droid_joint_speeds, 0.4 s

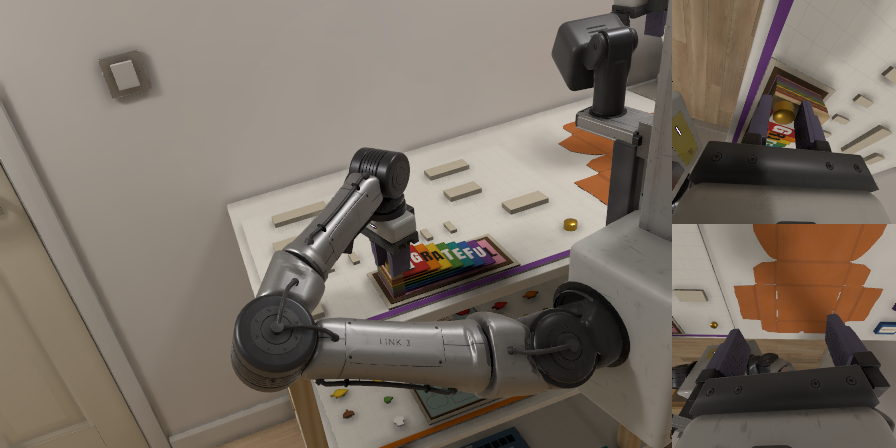R joints 164 49 -133 89 -48 111 -150, 402 -372 273, 0 0 -100, 0 -100 0, 94. L joints 135 67 -104 130 121 -100 -21, 332 291 82, 0 0 -100, 100 8 0, 31. Torso joints 86. Base. Camera -381 684 684, 78 -33 -53, -48 -86 -16

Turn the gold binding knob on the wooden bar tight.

[0.00, 0.00, 0.00, 0.00, 0.00, 0.00, 0.00, 0.00, 0.16, -0.02, -0.19, 0.00, 0.02, 0.06, 2.06, 0.67, 0.001, 0.000, 0.000, 0.000]
